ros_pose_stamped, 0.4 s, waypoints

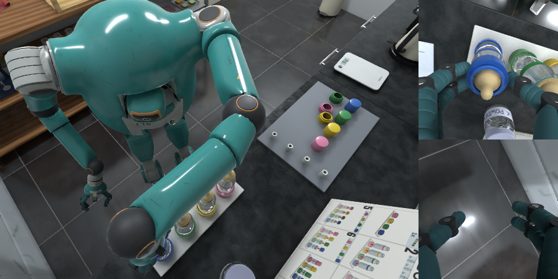R 148 -386 465, 35 -37 -86, -15 -93 34, 61, tips 0 -39 145, 12 39 146, -12 39 146. L 507 -115 941, -1 -2 -100, -55 83 -1, 44, tips 0 31 145, 12 -31 147, -12 -30 146. Base. Camera 598 -35 1536, -46 23 -86, 41 91 3
right_pose: {position: {x: 0.1483, y: -0.3858, z: 0.4652}, orientation: {x: 0.964, y: -0.040, z: 0.188, w: 0.186}}
right_gripper: {position: 0.0611}
right_thumb: {thumb_x: 0.0000, thumb_y: -0.0395, thumb_z: 0.1455}
right_index: {index_x: 0.0115, index_y: 0.0387, index_z: 0.1461}
right_middle: {middle_x: -0.0115, middle_y: 0.0387, middle_z: 0.1461}
left_pose: {position: {x: 0.5070, y: -0.1148, z: 0.9409}, orientation: {x: 0.290, y: -0.957, z: 0.006, w: 0.008}}
left_gripper: {position: 0.0441}
left_thumb: {thumb_x: 0.0000, thumb_y: 0.0311, thumb_z: 0.1452}
left_index: {index_x: 0.0115, index_y: -0.0307, index_z: 0.1466}
left_middle: {middle_x: -0.0115, middle_y: -0.0296, middle_z: 0.1464}
base: {forward: 0.0000, left: 0.0000, turn_left: 0.000}

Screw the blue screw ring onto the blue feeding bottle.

right_pose: {position: {x: 0.1478, y: -0.3857, z: 0.4647}, orientation: {x: 0.964, y: -0.040, z: 0.188, w: 0.186}}
right_gripper: {position: 0.0609}
right_thumb: {thumb_x: 0.0000, thumb_y: -0.0393, thumb_z: 0.1451}
right_index: {index_x: 0.0115, index_y: 0.0387, index_z: 0.1466}
right_middle: {middle_x: -0.0115, middle_y: 0.0387, middle_z: 0.1466}
left_pose: {position: {x: 0.5071, y: -0.1140, z: 0.9546}, orientation: {x: 0.289, y: -0.957, z: 0.005, w: 0.008}}
left_gripper: {position: 0.0527}
left_thumb: {thumb_x: 0.0000, thumb_y: 0.0360, thumb_z: 0.1453}
left_index: {index_x: 0.0115, index_y: -0.0355, index_z: 0.1466}
left_middle: {middle_x: -0.0115, middle_y: -0.0344, middle_z: 0.1465}
base: {forward: 0.0001, left: 0.0004, turn_left: 0.000}
